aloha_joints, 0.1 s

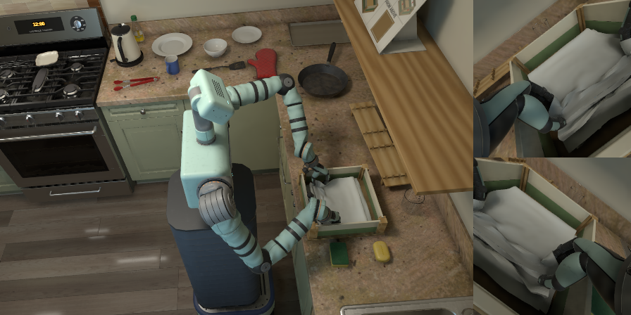R joints 20 17 -28 101 44 -94 70, 444 -94 960, -15 22 -96, 99 0 -15, 27, tips 13 20 104, 18 59 105, 3 59 105. L joints 82 42 -115 102 47 -46 130, 445 101 959, -15 -22 -96, -99 0 15, 27, tips 13 -20 104, 18 -59 106, 3 -59 105. Torso joints 423. Base. Camera 116 -965 2421, -2 65 -76, 100 -5 -7
[1.427, 0.737, -2.005, 1.780, 0.815, -0.807, 2.268, 0.33, 0.013, -0.020, 0.104, 0.018, -0.059, 0.106, 0.003, -0.059, 0.105, 0.342, 0.293, -0.490, 1.760, 0.775, -1.641, 1.229, 0.33, 0.013, 0.020, 0.104, 0.018, 0.059, 0.105, 0.003, 0.059, 0.105, 0.423, 0.000, 0.000, 0.000]

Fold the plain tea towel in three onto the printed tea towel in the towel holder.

[1.433, 0.742, -2.004, 1.791, 0.820, -0.812, 2.269, 0.33, 0.013, -0.020, 0.104, 0.018, -0.060, 0.105, 0.003, -0.059, 0.105, 0.344, 0.292, -0.486, 1.768, 0.782, -1.654, 1.234, 0.33, 0.013, 0.019, 0.104, 0.018, 0.059, 0.105, 0.004, 0.059, 0.105, 0.423, 0.000, 0.000, 0.000]
